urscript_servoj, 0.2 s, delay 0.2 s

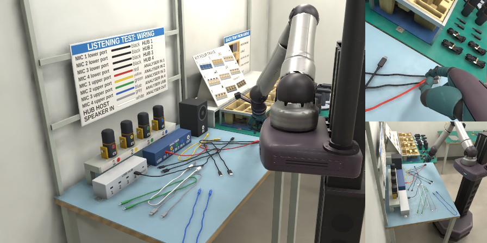R joints 94 58 28 108 67 -29 -43, 224 -449 68, 23 15 -96, -29 -93 -21, 0, tips 33 79 94, 29 111 121, 5 39 68, -10 37 60, -22 36 58. Torso joints 774. Base. Camera 87 1109 729, 27 -90 -35, -96 -27 -4
servoj([1.6333, 1.0075, 0.4945, 1.8927, 1.1707, -0.4977, -0.7456])
rq_move(255)
set_thumb([0.033, 0.079, 0.094])
set_index([0.029, 0.111, 0.121])
set_middle([0.005, 0.039, 0.068])
set_ring([-0.010, 0.037, 0.060])
set_little([-0.022, 0.036, 0.058])
set_torso([0.774])
set_base([0.000, 0.000, 0.0000])

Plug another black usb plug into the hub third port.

servoj([1.5988, 1.0758, 0.4939, 1.8501, 1.1311, -0.5267, -0.7013])
set_thumb([0.033, 0.078, 0.094])
set_index([0.029, 0.110, 0.121])
set_middle([0.005, 0.040, 0.064])
set_ring([-0.010, 0.037, 0.059])
set_little([-0.022, 0.037, 0.056])
